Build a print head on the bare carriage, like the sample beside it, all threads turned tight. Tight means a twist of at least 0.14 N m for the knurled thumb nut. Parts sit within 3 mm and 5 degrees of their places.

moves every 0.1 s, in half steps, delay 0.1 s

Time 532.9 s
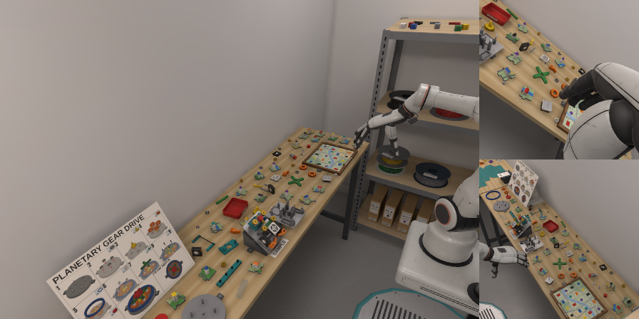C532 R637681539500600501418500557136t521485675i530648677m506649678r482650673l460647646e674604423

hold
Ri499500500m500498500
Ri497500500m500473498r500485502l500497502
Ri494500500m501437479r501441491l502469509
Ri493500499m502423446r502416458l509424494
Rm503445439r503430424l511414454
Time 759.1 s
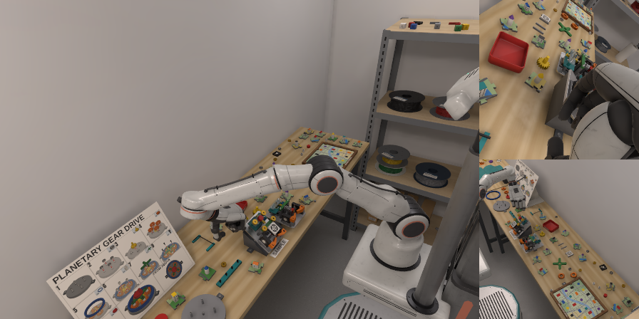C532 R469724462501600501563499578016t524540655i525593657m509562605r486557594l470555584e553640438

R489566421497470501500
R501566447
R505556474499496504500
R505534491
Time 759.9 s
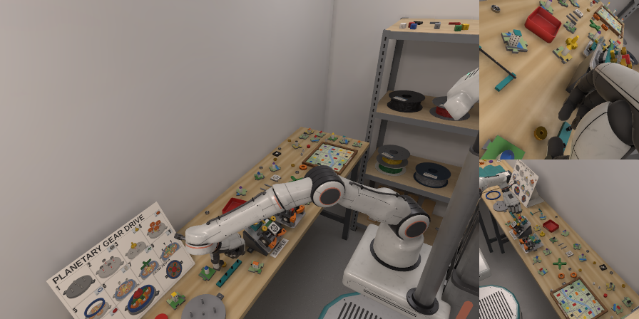C532 R468740449500600500551500586016t524540655i525593657m509562605r486557594l470555584e552642432

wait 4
R497512503
R491526507
R491538507
R494538504
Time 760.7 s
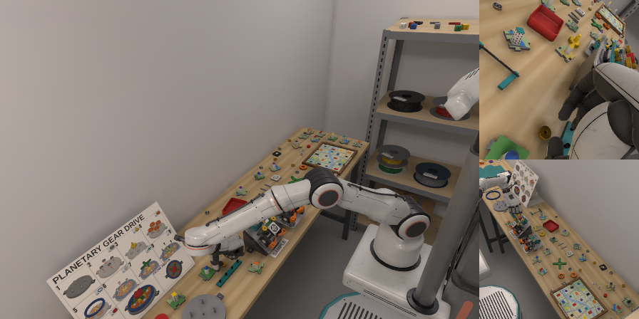C532 R466744450500600500551500586016t524540655i525593657m509562605r486557594l470555584e550646433

R499534502
R502522501
R502508501
hold
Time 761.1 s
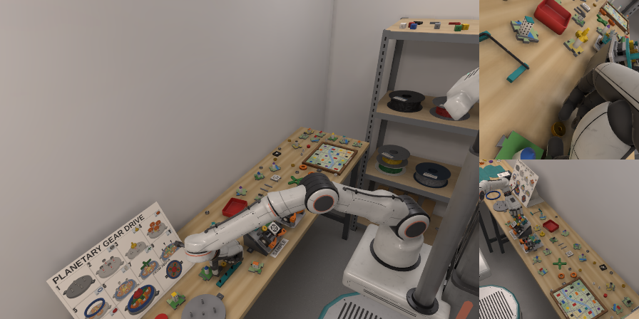C532 R465750451500600500551500586015t524540655i525592656m509562605r486557594l470555584e549649433

hold
R504502500t500507500i500496501
hold
R503502499i500496501
Ri500495501
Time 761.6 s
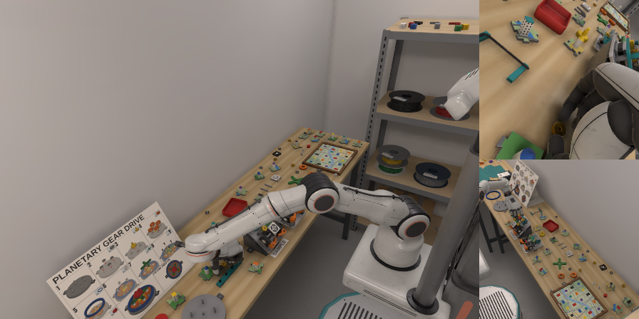C532 R466750451500600500551500586008t524546655i525590656m509562605r486557594l470555584e549648433

hold
Rt500497499i500500501
Rt500499498i500499499m500500499
Rt501502498i501497498m500500496r500501496l501501497
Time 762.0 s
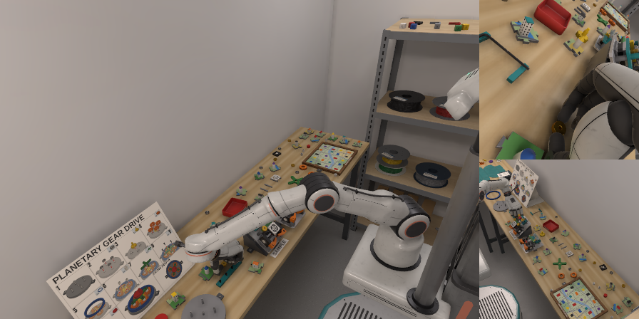C532 R465750451500600500551500586008t524545655i525588656m509562605r486557594l470555584e549649433

Rt501505498i501494498m500500495r500500496l501501496
Rm500500495r500500496
Rt500504499i500497500m500500495r500500496l501501496
Rm500500496r500500496
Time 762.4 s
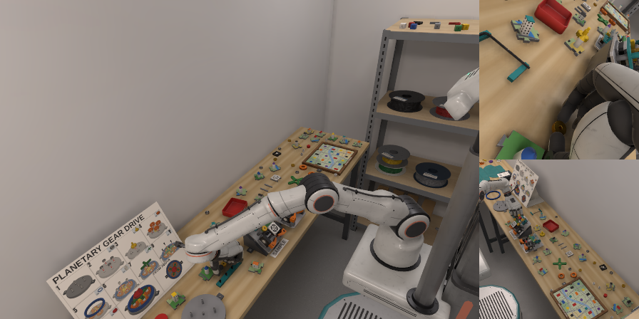C532 R465751451500600500551500586006t525547653i526585655m509562600r486557589l470556580e549649433

R504496500m500500496r500501496l501501497
R504490500i500496499m500500496r500501496l500501497
R502482501
R502474501t501505499m500500496r500501496l500501497
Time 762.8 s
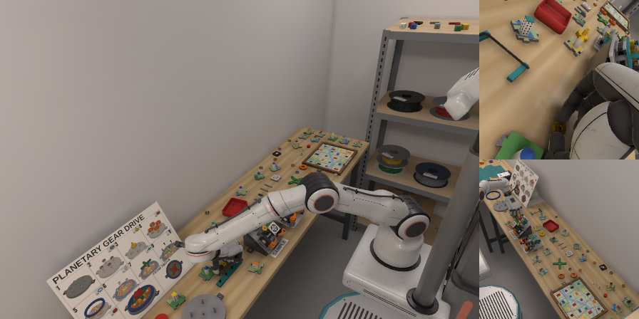C532 R465750451500600500551500586006t524547654i525586656m509562594r486558584l470558576e549648433

R502470501
R503470499m500501497r499501497l500501497
R503478499
Rm500502498r499502498
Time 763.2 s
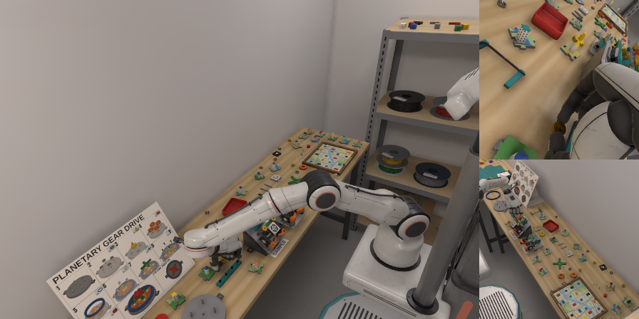C532 R465744451500600500551500586005t525547654i525586656m509562590r486559581l469559573e550646433

hold
R504498501
hold
hold
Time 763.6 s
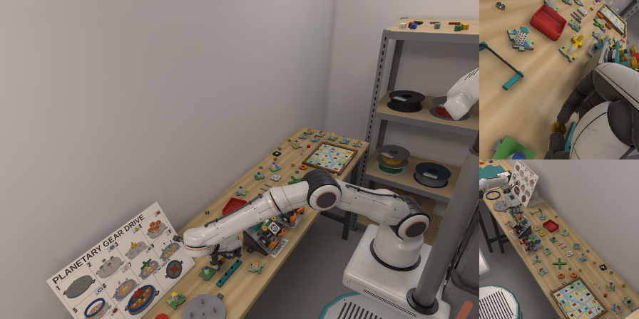C532 R466743451500600500551500586006t525547654i525586656m509564589r485560580l469559572e550646433

R502474518
R500452539500496500500
R504438568500488500500
R512438592500478500500
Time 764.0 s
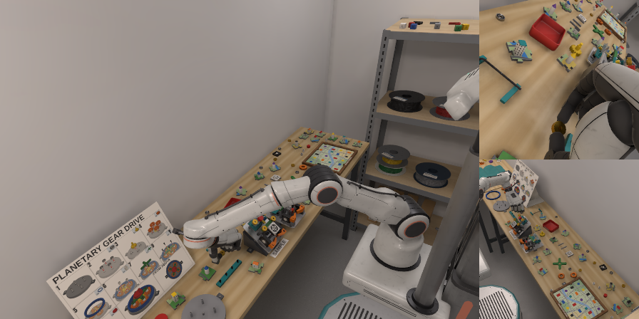C532 R465735459500600500547500588006t525547654i525586656m509564589r485560580l469559572e553640436

R523438603500472500500
R534444603500470500500
R548450601502468501500
R560456597503468499500
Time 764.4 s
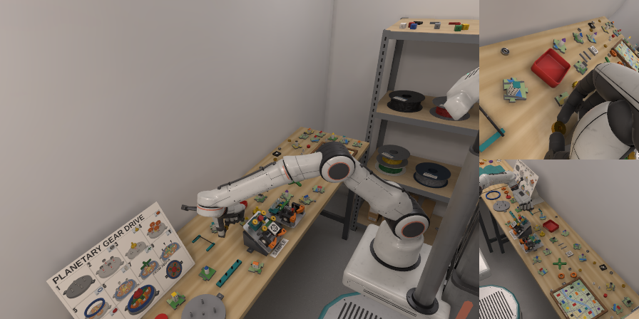C532 R472723482500600499526501597006t525547654i525586656m509564589r485560580l469559572e566625445

R572460593503466499500
R580466588502466501500
R589478582502466501500
R597490577502466501500
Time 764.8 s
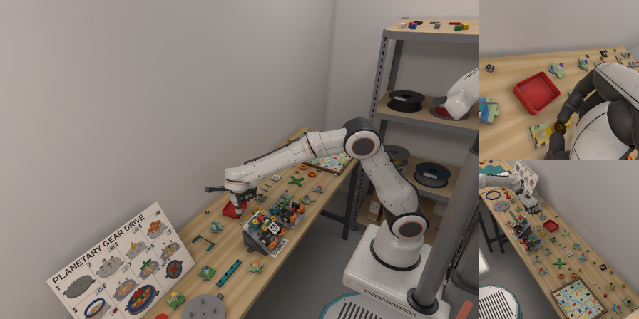C532 R488716501500600500500500600006t525547654i525586656m509564589r485560580l469559572e587611451

R603506566502468501500
R606522554502472501500
R599542539503482499500
R588554527501490498500
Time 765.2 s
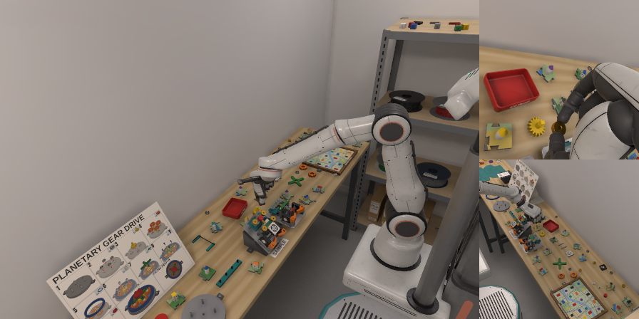C532 R510721514500600500479500598006t525547654i525586656m509564589r485560580l469559572e605604451

R563554515
R538544506
R519526501
hold
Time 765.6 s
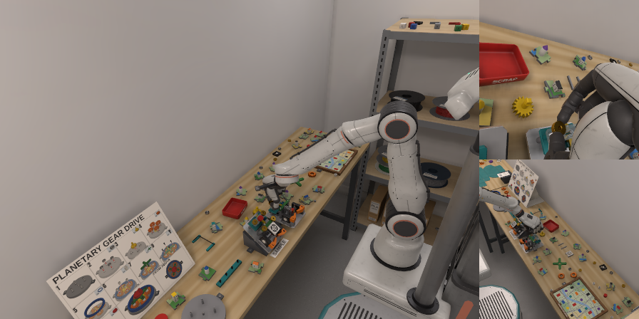C532 R520731516500600500477500597006t525547654i525586656m509564589r485560580l469559572e607604452

hold
hold
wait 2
R500500500
hold
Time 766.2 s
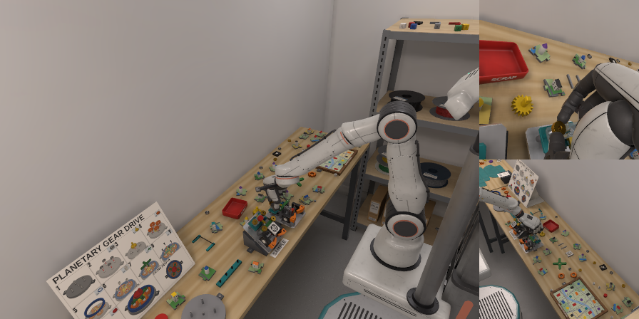C532 R520731516501600500477500597006t525547654i525586656m509564589r485560580l469559572e607604452

R500498500
hold
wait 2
R502500501
R502504501
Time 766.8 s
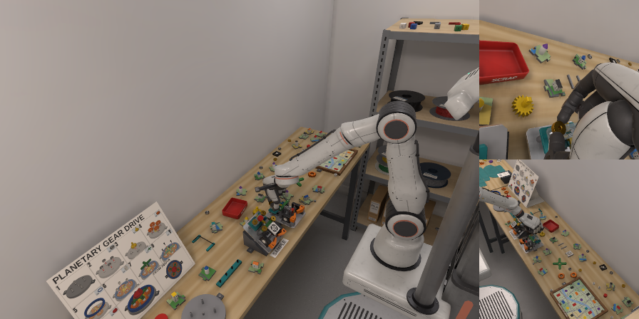C532 R519731516501600500477500597006t525547654i525586656m509564589r485560580l469559572e606604452

R502506501
R504506500
R504504500
R502502501
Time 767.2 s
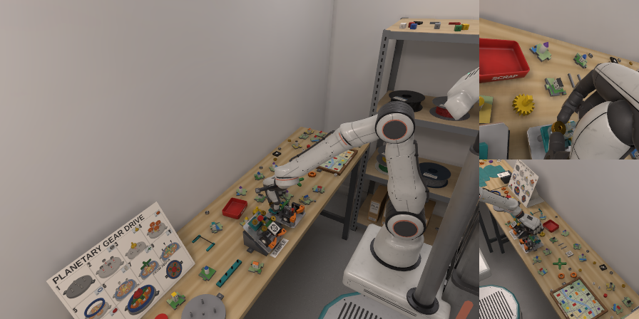C532 R520733516501600500477500597006t525547654i525586656m509564589r485560580l469559572e606604452

R502504501
R502506501
R502506501
R502504501t499505498r500501499
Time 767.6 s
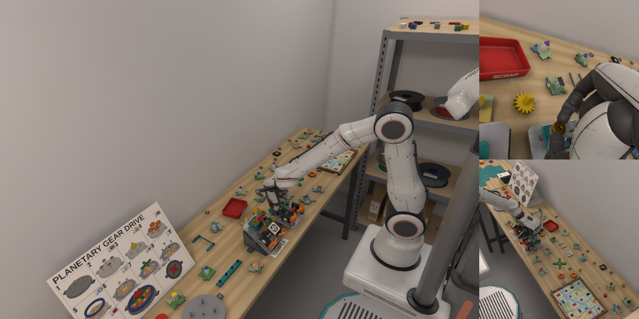C532 R519734516501600500477500597006t525547654i525585656m509564589r485560580l469559572e605604453

R502498501
hold
hold
hold
hold
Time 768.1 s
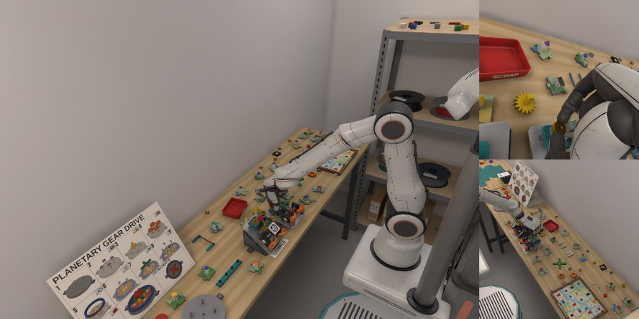C532 R519734516501600500477500597006t524547654i525586656m509564589r486561579l469559572e605604453

hold
Rt500503499i500497499
Rt500501500i500499500
R500500496t500499500i500501500
R491502484t500499500
R489502479499500502500
R503502486i500498499
R522500498
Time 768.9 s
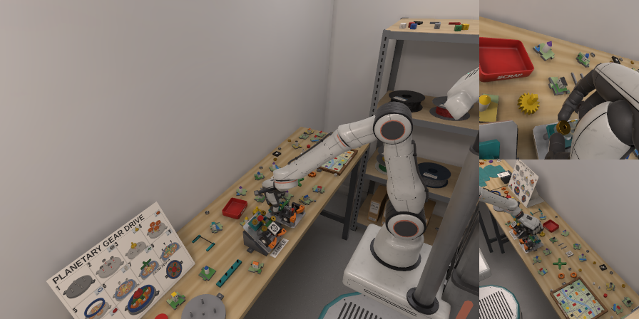C532 R518734514500600500477500597010t524546654i525591657m509564589r486561579l469559572e604604452

R531500503i501495498
R531502507i501493498
R514500525i501492497
R495500537r501500500l499500500
